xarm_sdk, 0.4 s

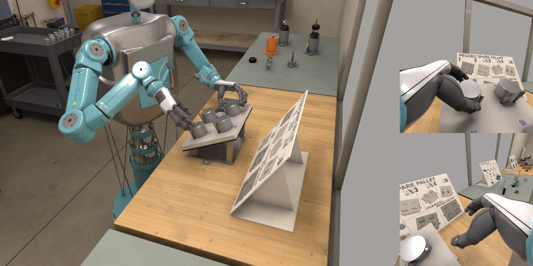R 494 -206 1077, 54 46 -70, 65 -76 1, 72, tips 15 3 124, 21 91 125, 4 91 125. L 505 46 1021, 57 -62 -53, -82 -38 -43, 65, tips 15 -6 125, 21 -87 126, 4 -87 125. Base. Camera 1109 -935 1620, -52 67 -53, 80 60 -3
right.set_servo_cartesian([494.0, -205.7, 1076.7, 179.6, -45.5, 41.1])
right.set_gripper_position(642)
right.move_thumb(15.1, 3.1, 124.4)
right.move_index(21.2, 90.6, 125.4)
right.move_middle(4.0, 90.6, 125.3)
left.set_servo_cartesian([504.7, 45.7, 1021.2, -141.5, -46.9, -95.1])
left.set_gripper_position(580)
left.move_thumb(15.3, -6.4, 124.7)
left.move_index(21.1, -86.7, 125.7)
left.move_middle(3.9, -87.1, 125.2)
base.move(0.0, 0.0, 0.0)

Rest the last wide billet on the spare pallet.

right.set_servo_cartesian([494.0, -205.7, 1076.7, 179.5, -45.4, 41.1])
right.set_gripper_position(640)
right.move_thumb(15.2, 3.2, 124.3)
right.move_index(21.2, 90.8, 125.4)
right.move_middle(4.0, 90.3, 125.3)
left.set_servo_cartesian([484.8, 90.0, 1059.7, -141.5, -46.9, -95.1])
left.set_gripper_position(644)
left.move_thumb(15.3, -2.8, 124.7)
left.move_index(21.1, -90.4, 125.7)
left.move_middle(3.9, -90.8, 125.2)
base.move(0.0, -0.2, 0.0)
